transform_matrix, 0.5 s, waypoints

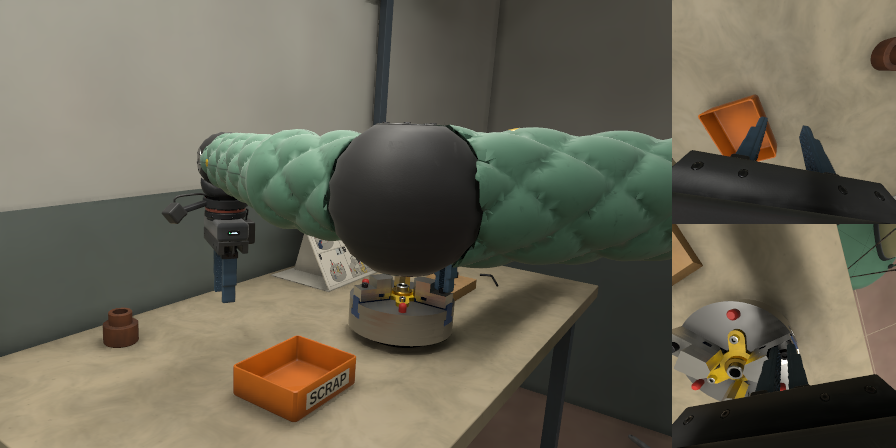R 629 90 125, 0 0 -100, -97 22 0, 10. L 850 450 151, 1 0 -100, 87 -50 0, 46. Base. Camera 208 1048 451, 57 -80 -21, -81 -59 5
right matrix: -0.223 -0.975 -0.004 0.629 -0.975 0.223 0.001 0.090 0.000 0.004 -1.000 0.125; gripper: 0.010
left matrix: 0.499 0.867 0.005 0.850 0.867 -0.499 0.004 0.450 0.006 0.002 -1.000 0.151; gripper: 0.046
base: 0.000 0.000 0.000

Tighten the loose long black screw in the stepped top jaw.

right matrix: -0.960 -0.279 0.001 0.627 -0.279 0.960 0.001 0.093 -0.001 0.001 -1.000 0.125; gripper: 0.000
left matrix: 0.498 0.867 0.002 0.850 0.867 -0.498 0.004 0.451 0.004 0.000 -1.000 0.151
